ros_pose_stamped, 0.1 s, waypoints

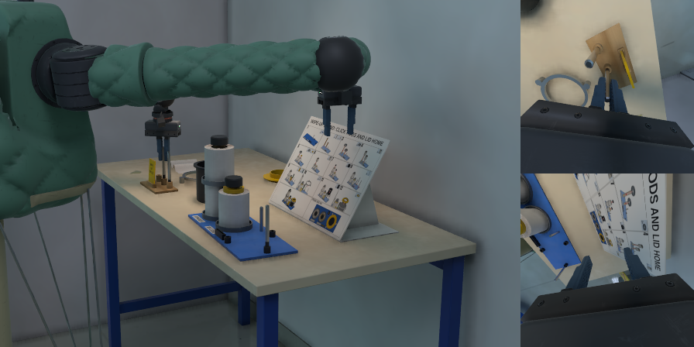R 801 -298 282, 0 0 -100, 95 -32 0, 58. L 676 395 103, 0 0 -100, -66 75 0, 9. Base. Camera -720 -1828 697, 61 75 -24, 78 -63 0
right_pose: {position: {x: 0.8014, y: -0.2979, z: 0.2823}, orientation: {x: 0.813, y: 0.583, z: -0.001, w: 0.001}}
right_gripper: {position: 0.0582}
left_pose: {position: {x: 0.6758, y: 0.3952, z: 0.1033}, orientation: {x: 0.351, y: -0.936, z: -0.001, w: 0.001}}
left_gripper: {position: 0.0090}
base: {forward: 0.0000, left: 0.0000, turn_left: 0.000}

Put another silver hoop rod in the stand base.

right_pose: {position: {x: 0.8011, y: -0.2987, z: 0.2824}, orientation: {x: 0.813, y: 0.583, z: -0.001, w: 0.001}}
left_pose: {position: {x: 0.6763, y: 0.3951, z: 0.1425}, orientation: {x: 0.349, y: -0.937, z: -0.001, w: -0.002}}
left_gripper: {position: 0.0001}
